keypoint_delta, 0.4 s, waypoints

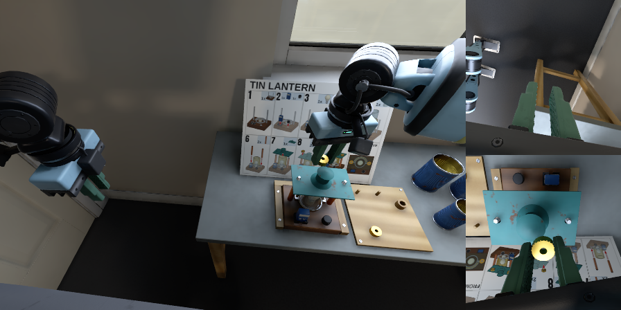R 207 374 305, 0 100 1, -99 0 -13, 25. L -273 376 222, -1 100 1, 3 0 100, 17. Base. Head 6 50. Camera 582, 0 77 64, 100 0 0

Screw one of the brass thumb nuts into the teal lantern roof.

R461527504491500501511500500 L500500501500501498500501498 B500500500 E498501
